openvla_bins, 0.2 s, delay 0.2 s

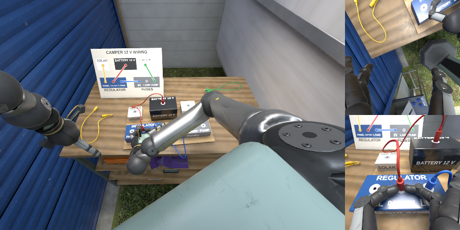R -147 74 719, -8 -45 89, 99 -13 3, 8, tips 0 -16 129, 23 105 127, 0 10 130, -23 109 123. L -332 102 502, -9 49 87, 89 44 -15, 126, tips 0 76 145, 23 -102 129, 0 -74 147, -23 -101 131. Base. Head -31 52. Camera 681, 0 -61 -79

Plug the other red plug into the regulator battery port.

128 126 125 128 130 127 56 128 124 129 128 128 128 128 131 128 128 126 129 124 128 129 132 110 95 224 128 122 128 128 128 128 128 133 128 128 128 128 128 128 128 128 128
